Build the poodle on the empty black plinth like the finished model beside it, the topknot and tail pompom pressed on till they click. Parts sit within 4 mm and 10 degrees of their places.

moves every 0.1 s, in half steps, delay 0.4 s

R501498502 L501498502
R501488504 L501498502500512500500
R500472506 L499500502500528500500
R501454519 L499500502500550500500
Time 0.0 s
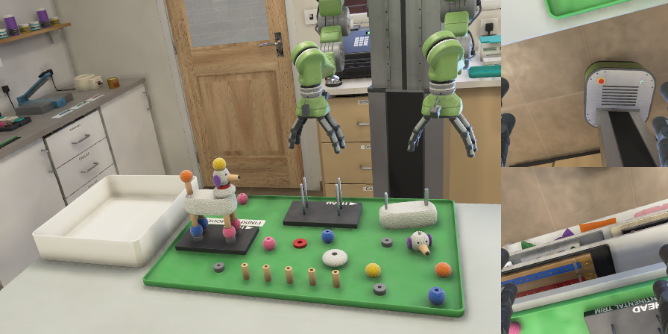C524 R530632575500600500584500446126t518426647i518574647m482574647r482426647e554585647 L609632541500600500416500554126t518574647i518426647m482426647r482574647e641587608

R504442537 L501498502500570500500
R506444558 L501498502500580500500
R507452575 L501498502500584500500
R507466581 L501498502500584500500
R505478581e522494561 L501498502500584500500e500502500
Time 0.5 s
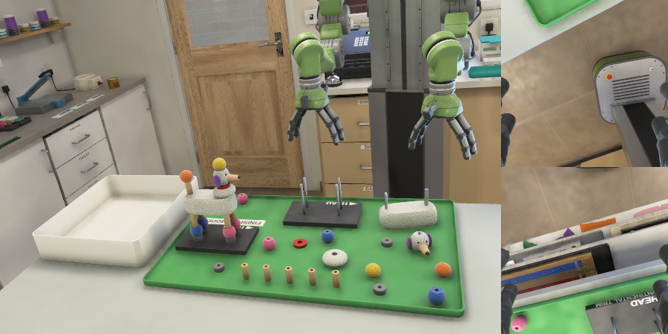C524 R530626576500600500584500446126t518426647i518574647m482574647r482426647e554582648 L609632540500600500429500571126t518574647i518426647m482426647r482574647e641588608

R506492573e522506552 L500500500500584500500e500494500
R505502560 L500500500500584500500
R503512545 L500500500500584500500e500500500
R503518526 L500500500500584500500
R502516515 L501500502500584500500e500500500
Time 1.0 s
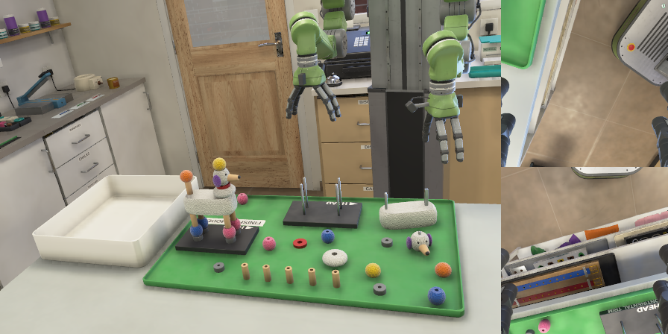C524 R532614597500600499584500446126t518426647i518574647m482574647r482426647e559577663 L609631541500600500508500600126t518574647i518426647m482426647r482574647e641590607

L501498502500584500500
L501498502500584500500e500500500
L500498500500584500500e500498500
L499486502500566500500
L498466506500538500500
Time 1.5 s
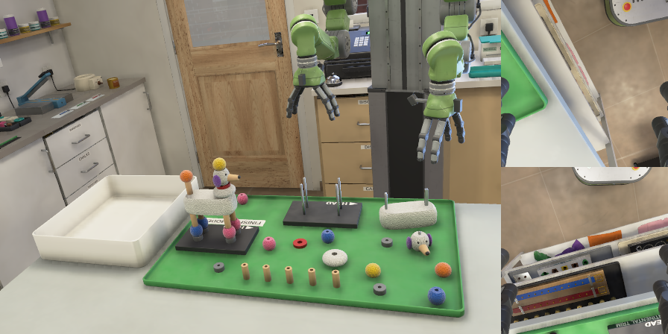C524 R532617605500600500584500446126t518426647i518574647m482574647r482426647e563580672 L609632541500600500577500564126t518574647i518426647m482426647r482574647e641590607

L495452517500528500500
R501500502 L489446530500530500500
L484452541502534501500
L482462547502536501500
L482474547500538500500
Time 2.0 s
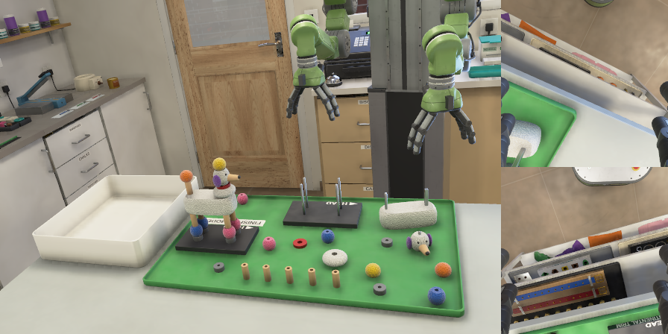C524 R532618605500600500584500446126t518426647i518574647m482574647r482426647e563580672 L608627541500600500599500510126t518574647i518426647m482426647r482574647e641589607

L482482547500538500500
L483488545502538501500
L483494543502536501500
L487506536502534501500
Re500502500 L490516526500530500500e513500512
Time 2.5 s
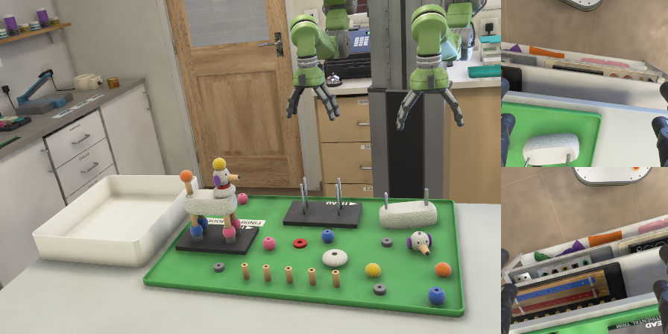C524 R532618606500600500584500446126t518426647i518574647m482574647r482426647e563580672 L603616552500600499597500476126t518574647i518426647m482426647r482574647e643582612

L494514515500522500500
L498506506
hold
hold
hold
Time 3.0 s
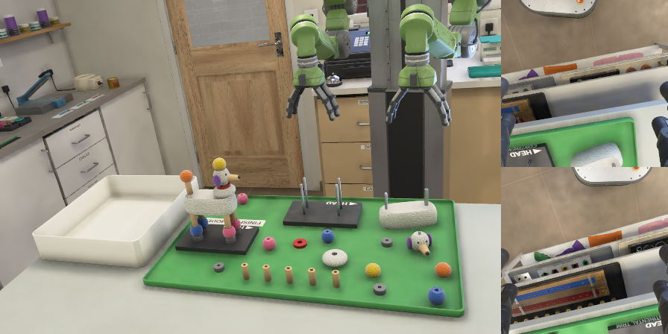C524 R532618606500600500584500446126t518426647i518574647m482574647r482426647e563580672 L600617561500600500586500449126t518574647i518426647m482426647r482574647e647581616

B506496504
B515490510
B526484516
B535478521
B543473526
B549470531
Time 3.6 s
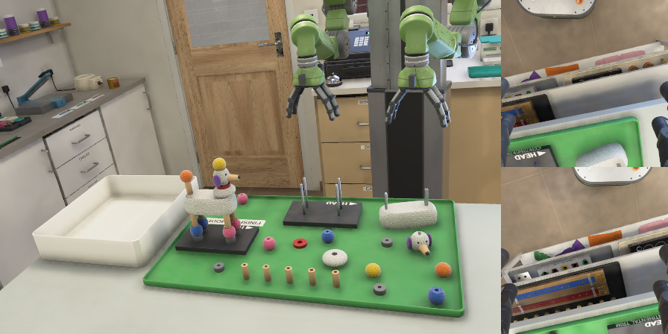C524 R532617605500600500584500446126t518426647i518574647m482574647r482426647e562580671 L599617561500600500584500446126t518574647i518426647m482426647r482574647e646581616

B552468533
B554467534
B554467534
B552468533
B548470530
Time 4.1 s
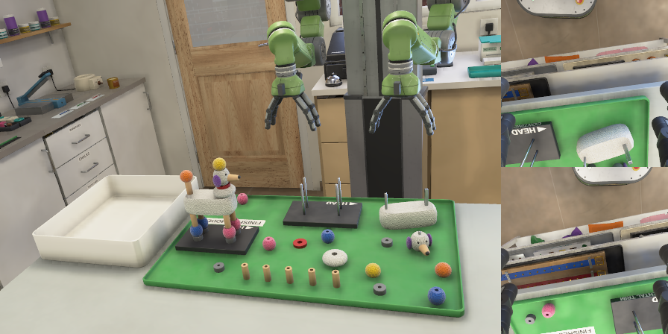C524 R513618585500600500589500455126t518426647i518574647m482574647r482426647e540580656 L584618548500600500589500455126t518574647i518426647m482426647r482574647e628581609

B542474526
B535478522
B526483517
B516489511
B506496504
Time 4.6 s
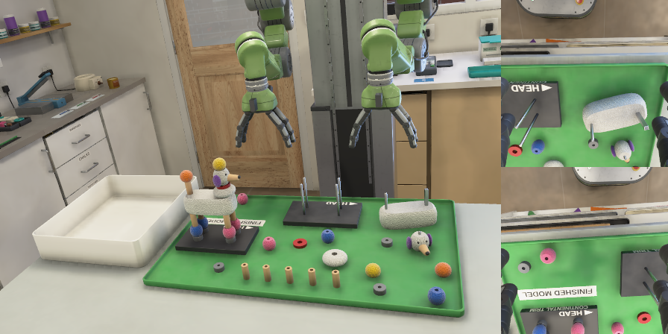C524 R492618558500600500594500466126t518426647i518574647m482574647r482426647e510580632 L568618530500600500594500466126t518574647i518426647m482426647r482574647e604581596

hold
hold
hold
hold
hold
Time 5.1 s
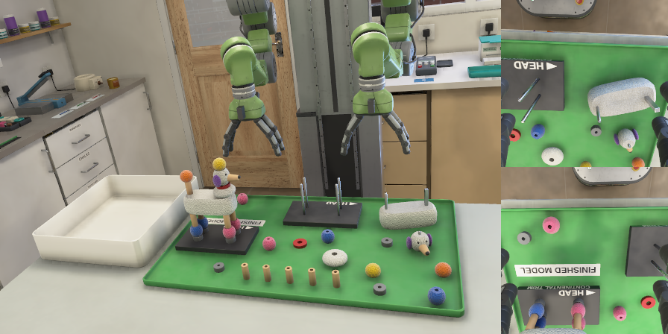C524 R486618548500600500595500470126t518426647i518574647m482574647r482426647e498580620 L562618524500600500595500470126t518574647i518426647m482426647r482574647e594581590

hold
hold
hold
hold
R498496499t500503500i500498500m500498500r500503500 L502494501500496500500t500497500i500503500m500503500r500497500
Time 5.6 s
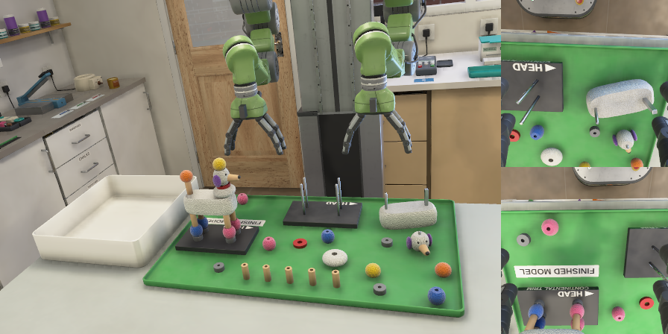C524 R487618548500600500595500470126t518426647i518574647m482574647r482426647e498580620 L563618524500600500595500470126t518574647i518426647m482426647r482574647e594581589

R492494493t500508500i500492500m500492500r500508500 L499490496500490500500t500492500i500509500m500509500r500491500
R487498488t500512500i500488500m500488500r500512500 L499490489500488500500t500488500i500512500m500512500r500488500
R484504485t500510500i500489500m500489500r500511500 L498492485500486500500t500489500i500511500m500511500r500489500
R482508482t500508500i500489500m500489500r500511500 L497494480500486500500t500492500i500511500m500511500r500489500
R478510481t500506500i500489500m500489500r500511500 L498498479500486500500t500494500i500511500m500511500r500489500
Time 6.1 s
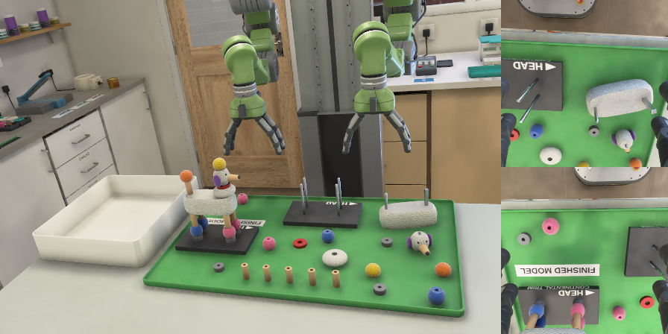C524 R486617548500600500595500470126t518427647i518573647m482573647r482427647e498580620 L563617524500600500596500471126t518573647i518427647m482427647r482573647e594580589

R477514481t500505500i500489500m500489500r500511500 L498502479500484500500t500495500i500511500m500511500r500489500
R475516478t500506500i500489500m500489500r500511500 L497502476500484500500t500495500i500511500m500511500r500489500
R473518478t500507500i500489500m500489500r500511500e494500477 L497504474498486501500t500493500i500511500m500511500r500489500
R471518477t500508500i500489500m500489500r500511500 L497506474498486501500t500492500i500511500m500511500r500489500
R469520476t500508500i500489500m500489500r500511500 L497508474500486500500t500491500i500512500m500512500r500488500
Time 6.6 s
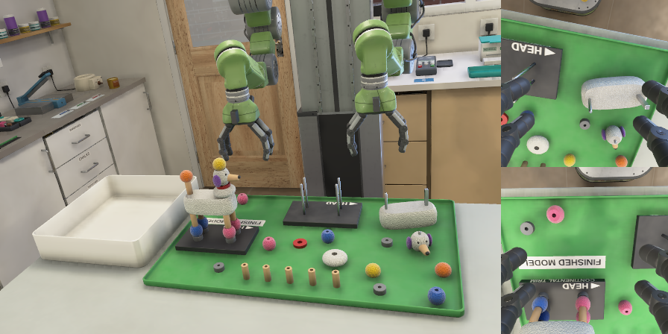C524 R482619543500600500595500470098t518442647i518556647m482556647r482444647e498580614 L562616519500600500599500484097t518558647i518444647m482444647r482556647e592578585

R469520478t500509500i500488500m500488500r500512500 L495508474500486500500t500491500i500512500m500512500r500488500
R470522481t500509500i500488500m500488500r500512500 L496508472498486499500t500491500i500512500m500512500r500488500
R472522481t500509500i500487500m500487500r500513500 L498510472498486499500t500492500i500512500m500512500r500488500
R470524481t500511500i500487500m500487500r500513500 L497512474500486500500t500489500i500513500m500513500r500487500
R470524483t500512499i500488499m500488499r500512499 L497512474500486500500t500488500i500512500m500512500r500488500
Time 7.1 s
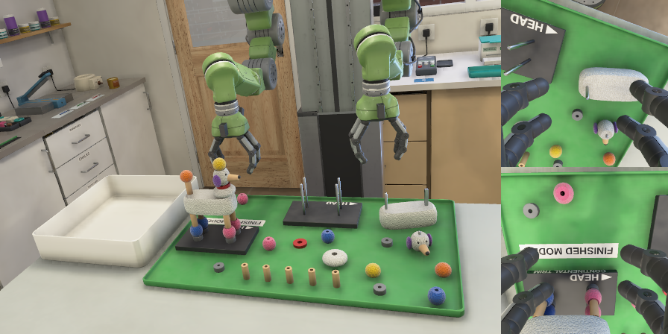C524 R474624537500600501595500470071t518453647i518540647m482540647r482461647e495582607 L562617512500600500600500498070t518547647i518461647m482461647r482539647e590579579

R469524485t500513499i500494499m500494499r500506499 L496512472498484499500t500487500i500506500m500506500r500494500
R469524487t500513500i500495500m500495500r500504500 L496514470498484501500t500487500i500504500m500504500r500496500
R470526489499498502500t500508500i500499500m500499500r500501500 L498516472499486502500t500495499i500507498m500507498r500492498
R471528493499496502500t500509497i500482494m500482494r500518494 L498516472500486500500t500483493i500527488m500527488r500473488
R471530500498494499500t500502500i500499500m500499500r500501500 L497518474498486499500t500496500i500501500m500501500r500500499
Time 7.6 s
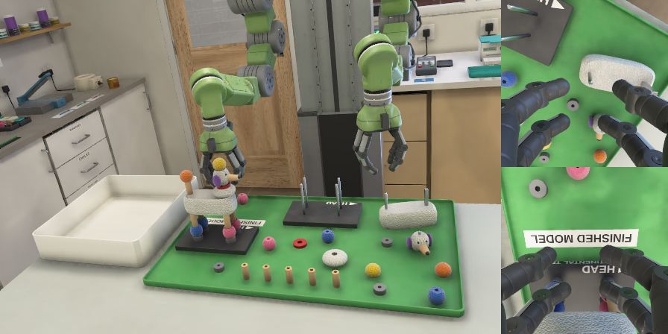C524 R466631531500600501595500470037t518469647i518521647m482521647r482479647e492585601 L560621504500600501599500511037t518532647i518479647m482479647r482521647e587580573

R469530505498492499500t500507498i500491497m500491497r500509497 L497522474498486499500t500491497i500509496m500509496r500492496
R475528515499488502500t500516494i500482491m500482491r500518491 L497522474498486499500t500504503i500486505m500490504r500510504
R480526525499486502500t500500501i500506502m500506502r500494502 L497524474499486502500r500508503
R488522534500486500500t500494503i500511504 L497526474499486502500
R494518542500486500500 L499528477498486499500
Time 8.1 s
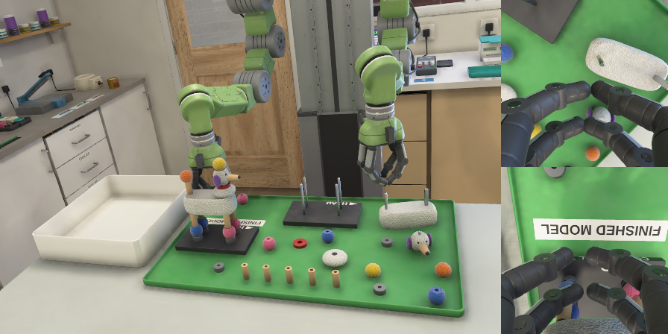C524 R457639528500600500596500473010t518483645i518509644m482509644r482491644e489587597 L560626495500600500597500525000t518513643i518497641m482494643r482506643e585581566

R500512544499488502500r500495501 L498530479498486499500
R504508543499488502500 L499530483498488499500m500499500
R507506540500488500500 L500528485498488499500
R508504538500490500500 L499530489499490502500
R509502534500492500500 L498528491499492502500
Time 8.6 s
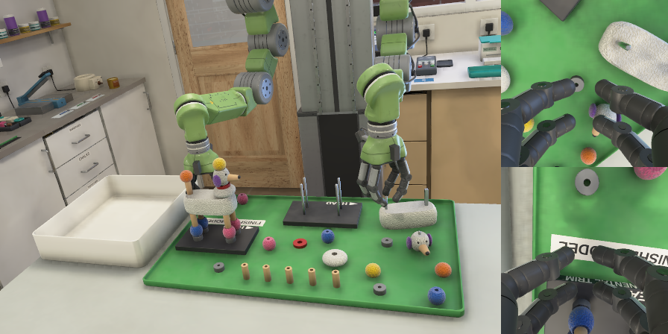C524 R452646536500600500599500486015t518484646i518515646m482516647r482484647e490590601 L559634487500600500592500540017t518516646i518484646m482484647r482516646e583583560

R509502532500492500500 L500526494498492499500
R510504530500494500500 L499524496498494499500
R509504528500494500500 L501524498500496500500
R508504523502494501500 L501520498500496500500
R508504521502494501500 L501518498498496501500
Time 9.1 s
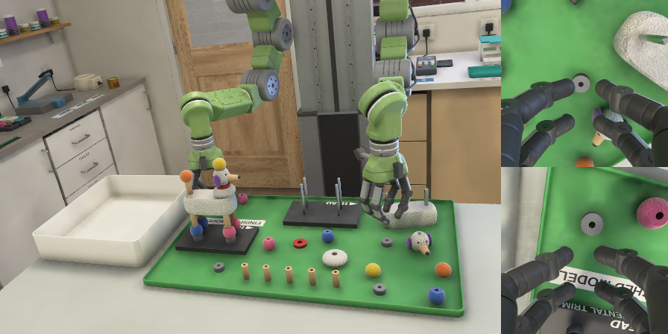C524 R454647545500600499600500496017t518483647i518516646m482517647r482483646e495590610 L558642483500600500588500548017t518516646i518484646m482483647r482516646e582585556

R508506517500494500500 L500514500498496499500
R506508514500496500500 L501512502500496500500
R505508512500496500500 L499512502
R504508507500496500500 L501512502
R501504504 L502506501
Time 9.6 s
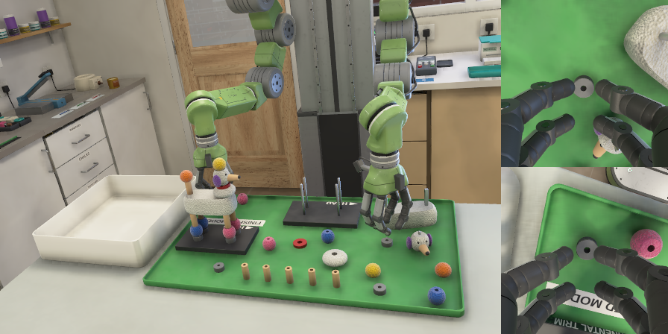C524 R455649551500600500600500501017t518483647i518516646m482517647r482483646e499590615 L558648482500600500586500552017t518516646i518484646m482483647r482516646e582587555

hold
hold
hold
hold
hold
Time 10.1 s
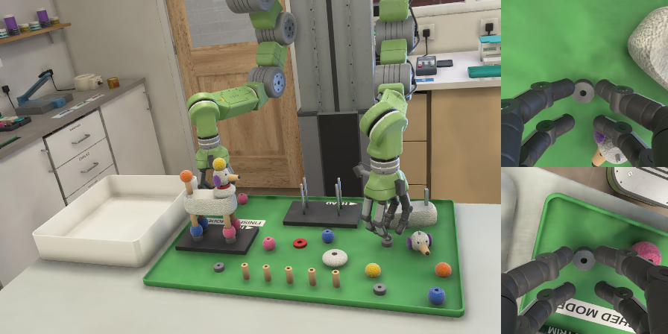C524 R456651554500600500600500504017t518483647i518516646m482517647r482483646e500591617 L558651482500600500585500553017t518516646i518484646m482483647r482516646e582588555

R501498502 L501498504
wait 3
L500514500500498500500
L498530499
L498532501
L499524502
